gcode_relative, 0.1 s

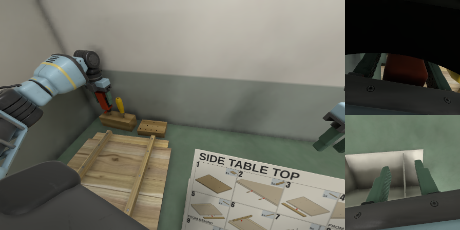R 540 -250 265, 1 0 -100, 34 -94 0, 40. L 539 596 167, 0 0 -100, 17 -99 0, 65. Base. Head 25 40. Camera 189 36 536, 69 32 -64, 42 -91 0

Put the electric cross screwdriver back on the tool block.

G4 P0
